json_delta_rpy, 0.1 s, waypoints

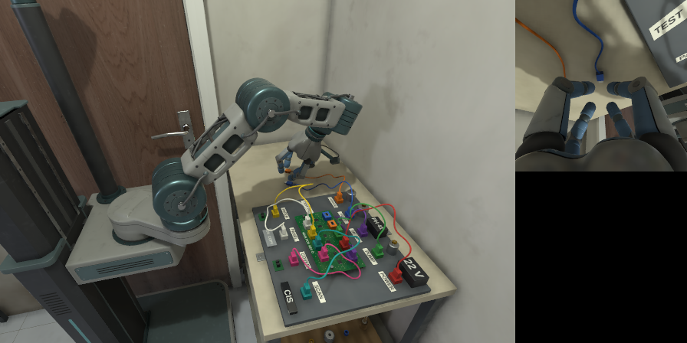R 528 114 62, -35 28 -89, -94 -7 35, 36, tips 0 -28 158, 27 0 157, 0 27 158, -28 0 158. Base. Camera 295 -598 562, 14 82 -56, 98 -20 -5

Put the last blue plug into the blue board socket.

{"arm": {"position": {"x": -1.1, "y": 2.1, "z": -3.7}, "rotation": {"roll": 2.5, "pitch": -0.8, "yaw": 4.4}, "index": {"index_x": 0.1, "index_y": 0.0, "index_z": 0.0}, "middle": {"middle_x": 0.0, "middle_y": 0.1, "middle_z": 0.0}, "ring": {"ring_x": -0.1, "ring_y": 0.0, "ring_z": 0.0}}}
